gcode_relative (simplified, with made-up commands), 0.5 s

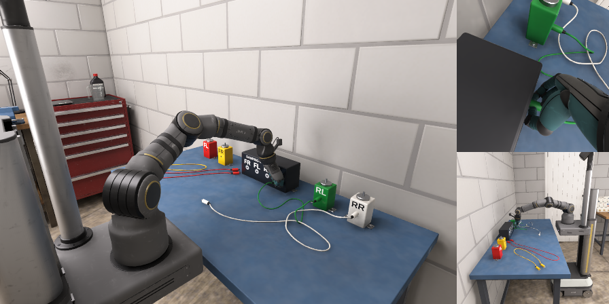R 644 61 36, 40 39 -83, -19 -85 -49, 1, tips 10 29 89, 15 48 91, 6 37 53. Base. Camera -120 -555 526, 60 72 -34, 76 -65 -2

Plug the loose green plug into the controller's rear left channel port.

G91 G1 X-9.4 Y-1.0 Z-1.1 A-0.5 B-3.4 C6.3 S0.0
M100 (thumb) -2.5 -8.3 7.2
M100 (index) -2.0 7.0 8.8
